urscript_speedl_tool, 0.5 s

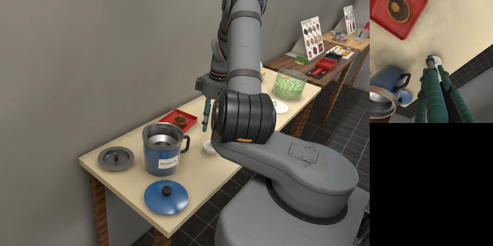R 150 561 860, 0 100 2, 64 -1 76, 36. Base. Camera 1462, 6 54 84, 99 -11 0

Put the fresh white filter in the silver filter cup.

speedl(in_tool([-0.051, -0.010, 0.025, 0.00, 0.00, 0.00]), a=5)
rq_move(184)
set_base([0.000, 0.000, 0.000])
